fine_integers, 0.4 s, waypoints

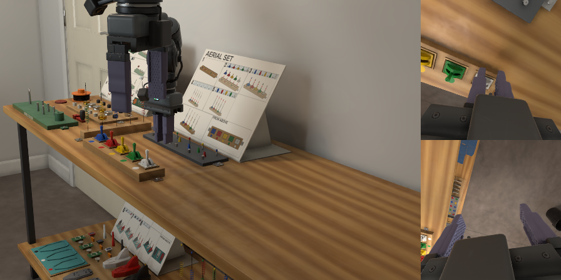R 523 -226 1100, 0 0 -100, 0 -100 0, 94. L 288 281 872, 0 1 -100, 97 -26 0, 19. Base. Camera 928 -904 1268, -38 88 -29, 92 40 2
52259,-22588,109985,-31411,-1,-7,9400,28814,28136,87180,-24913,-19102,-86,1927,0,0,0

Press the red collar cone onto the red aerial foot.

52244,-22601,109967,-31416,-2,-1,9400,35356,41291,83912,-27357,-15425,-72,1927,0,-1,-1
